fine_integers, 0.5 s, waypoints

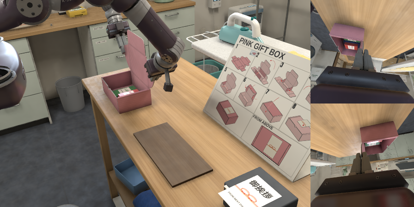R 565 -106 141, 7 73 -68, -100 8 -1, 7. L 584 197 150, -4 -60 -80, 100 -7 1, 6. Base. Camera 122 -992 596, 39 78 -50, 87 -48 -7
56519,-10556,14101,-16593,17844,7077,655,58389,19657,15046,19280,17862,-6320,633,0,0,0

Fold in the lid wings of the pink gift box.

55233,-10187,14103,-14066,19459,5981,578,57223,19480,15043,16820,19706,-5417,397,5,-2,-1
